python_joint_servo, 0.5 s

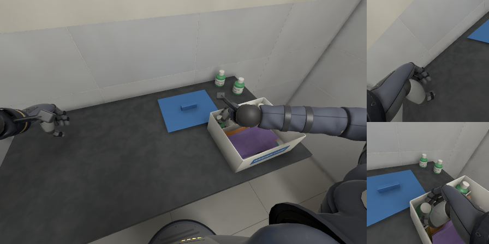R joints 66 71 -89 125 25 -69 125, 510 -298 102, 31 29 -90, 69 -72 0, 38, tips 16 20 125, 21 74 126, 4 73 125, -13 74 122, -27 76 109. L joints 85 74 -86 124 52 -61 57, 522 287 212, 14 -1 -99, -99 6 -14, 28, tips 15 -25 124, 21 -68 125, 4 -68 126, -12 -69 122, -28 -71 109. Torso joints 699. Base. Head -15 50. Camera 124 -20 606, 62 -17 -77, -26 -97 0
right.servo_j([1.156, 1.236, -1.562, 2.186, 0.440, -1.206, 2.186])
right.gripper.move(0.038)
right.move_thumb(0.016, 0.020, 0.125)
right.move_index(0.021, 0.074, 0.126)
right.move_middle(0.004, 0.073, 0.125)
right.move_ring(-0.013, 0.074, 0.122)
right.move_little(-0.027, 0.076, 0.109)
left.servo_j([1.479, 1.287, -1.498, 2.171, 0.912, -1.072, 0.991])
left.gripper.move(0.028)
left.move_thumb(0.015, -0.025, 0.124)
left.move_index(0.021, -0.068, 0.125)
left.move_middle(0.004, -0.068, 0.126)
left.move_ring(-0.012, -0.069, 0.122)
left.move_little(-0.028, -0.071, 0.109)
torso.move(0.699)
base.move(0.000, 0.000, 0.000)
head.move(-0.264, 0.873)

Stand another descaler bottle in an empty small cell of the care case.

right.servo_j([1.188, 1.251, -1.532, 2.211, 0.495, -1.234, 2.152])
right.move_thumb(0.015, 0.019, 0.125)
right.move_index(0.021, 0.073, 0.126)
left.gripper.move(0.029)
left.move_thumb(0.015, -0.024, 0.125)
left.move_little(-0.028, -0.071, 0.110)
